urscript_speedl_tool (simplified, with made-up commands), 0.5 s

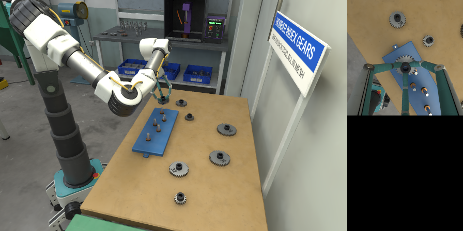R -44 561 1013, 21 97 13, 31 6 -95, 21, tips 0 -16 199, 15 10 199, -15 10 199. Base. Camera 694, 1 56 83, 100 -3 0

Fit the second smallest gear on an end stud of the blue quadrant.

speedl(in_tool([0.000, 0.002, 0.000, 0.00, 0.00, 0.00]), a=5)
rq_move(246)
set_thumb([0.000, 0.000, 0.000])
set_index([0.000, 0.000, 0.000])
set_middle([0.000, 0.000, 0.000])
set_base([0.003, 0.004, 0.046])
